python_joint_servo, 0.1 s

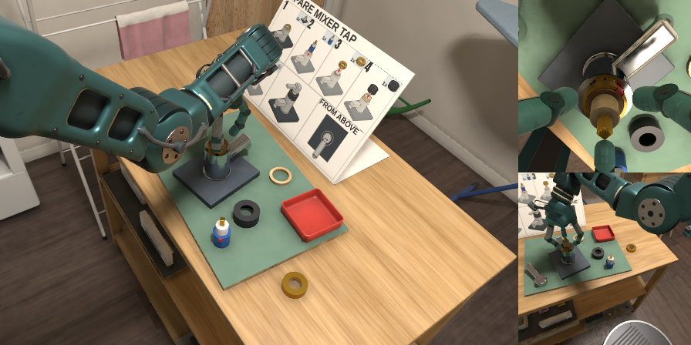R joints -6 33 63 40 -96 93, 547 121 139, 0 0 -100, 14 -99 0, 52, tips 0 -33 152, 30 17 152, -30 17 152. Torso joints 830. Base. Camera 24 -325 778, 57 36 -73, 62 -78 9
arm.servo_j([-0.106, 0.581, 1.092, 0.704, -1.672, 1.614])
arm.gripper.move(0.052)
arm.move_thumb(0.000, -0.033, 0.152)
arm.move_index(0.030, 0.017, 0.152)
arm.move_middle(-0.030, 0.017, 0.152)
torso.move(0.830)
base.move(0.000, 0.000, 0.000)

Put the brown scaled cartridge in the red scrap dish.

arm.servo_j([-0.106, 0.578, 1.080, 0.703, -1.659, 1.604])
arm.gripper.move(0.045)
arm.move_thumb(0.000, -0.029, 0.152)
arm.move_index(0.026, 0.016, 0.152)
arm.move_middle(-0.028, 0.016, 0.152)
